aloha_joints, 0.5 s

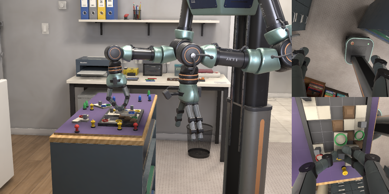R joints 0 -1 93 4 -99 -157, 399 -215 87, -9 7 -99, -92 38 11, 8, tips 0 -13 145, 12 11 146, -12 13 147. L joints -21 19 119 18 -96 99, 303 302 127, 0 0 -100, 0 -100 0, 126, tips 0 75 145, 12 -74 147, -12 -74 147. Torso joints 945. Base. Camera 748 1300 464, -29 -93 -21, -96 30 1
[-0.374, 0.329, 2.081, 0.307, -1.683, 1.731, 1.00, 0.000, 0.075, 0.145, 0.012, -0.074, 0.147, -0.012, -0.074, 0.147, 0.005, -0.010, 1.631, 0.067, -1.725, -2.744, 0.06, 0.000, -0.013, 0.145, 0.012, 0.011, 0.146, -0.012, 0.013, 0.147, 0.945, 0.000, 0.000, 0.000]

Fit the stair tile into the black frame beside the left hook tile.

[-0.375, 0.332, 2.080, 0.310, -1.681, 1.732, 1.00, 0.000, 0.075, 0.145, 0.012, -0.074, 0.147, -0.012, -0.074, 0.147, 0.017, -0.035, 1.550, 0.034, -1.662, -2.809, 0.00, 0.000, -0.008, 0.143, 0.012, 0.009, 0.145, -0.012, 0.007, 0.145, 0.945, 0.000, 0.000, 0.000]
